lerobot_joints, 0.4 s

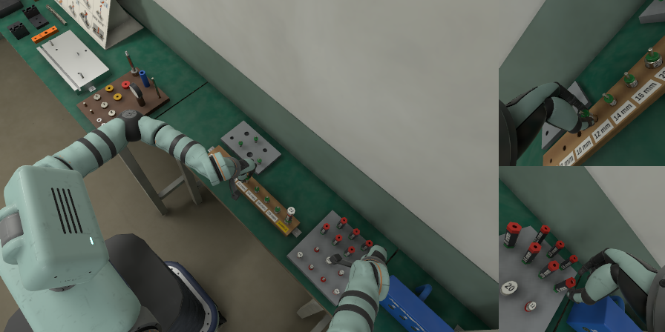R joints -56 144 37 82 120 -23 29, 600 -404 902, 0 0 -100, 100 0 0, 19, tips 13 17 104, 13 61 105, 5 37 63. L joints 78 33 -65 99 69 -104 111, 555 15 852, 0 0 -100, -100 1 0, 3, tips 13 -27 104, 14 -47 106, 6 -38 55. Torso joints 188. Base. Camera 245 -326 1836, 31 33 -89, 72 -69 0
{"right_j1.pos": -55.9, "right_j2.pos": 143.5, "right_j3.pos": 37.3, "right_j4.pos": 81.9, "right_j5.pos": 119.7, "right_j6.pos": -23.2, "right_j7.pos": 28.6, "right_grip.pos": 24, "right_thumb_x.pos": 12.8, "right_thumb_y.pos": 17.2, "right_thumb_z.pos": 104.1, "right_index_x.pos": 13.0, "right_index_y.pos": 61.2, "right_index_z.pos": 104.9, "right_middle_x.pos": 5.3, "right_middle_y.pos": 36.5, "right_middle_z.pos": 62.9, "left_j1.pos": 78.1, "left_j2.pos": 33.1, "left_j3.pos": -65.4, "left_j4.pos": 99.0, "left_j5.pos": 69.4, "left_j6.pos": -103.6, "left_j7.pos": 111.1, "left_grip.pos": 4, "left_thumb_x.pos": 13.2, "left_thumb_y.pos": -26.9, "left_thumb_z.pos": 104.5, "left_index_x.pos": 13.7, "left_index_y.pos": -47.4, "left_index_z.pos": 105.7, "left_middle_x.pos": 5.6, "left_middle_y.pos": -37.6, "left_middle_z.pos": 55.2, "t1.pos": 188.2, "forward.pos": 0.0, "left.pos": 0.0, "turn_left.pos": 0.0}

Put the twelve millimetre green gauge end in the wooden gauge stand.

{"right_j1.pos": -55.9, "right_j2.pos": 143.5, "right_j3.pos": 37.3, "right_j4.pos": 81.9, "right_j5.pos": 119.7, "right_j6.pos": -23.2, "right_j7.pos": 28.6, "right_grip.pos": 24, "right_thumb_x.pos": 13.0, "right_thumb_y.pos": 17.0, "right_thumb_z.pos": 104.1, "right_index_x.pos": 12.9, "right_index_y.pos": 61.6, "right_index_z.pos": 105.0, "right_middle_x.pos": 5.5, "right_middle_y.pos": 36.6, "right_middle_z.pos": 62.9, "left_j1.pos": 77.4, "left_j2.pos": 32.8, "left_j3.pos": -65.8, "left_j4.pos": 98.7, "left_j5.pos": 68.3, "left_j6.pos": -102.9, "left_j7.pos": 110.9, "left_grip.pos": 0, "left_thumb_x.pos": 13.9, "left_thumb_y.pos": -32.3, "left_thumb_z.pos": 103.3, "left_index_x.pos": 14.5, "left_index_y.pos": -41.6, "left_index_z.pos": 103.8, "left_middle_x.pos": 5.6, "left_middle_y.pos": -37.6, "left_middle_z.pos": 54.9, "t1.pos": 188.2, "forward.pos": -0.1, "left.pos": 0.2, "turn_left.pos": 0.0}
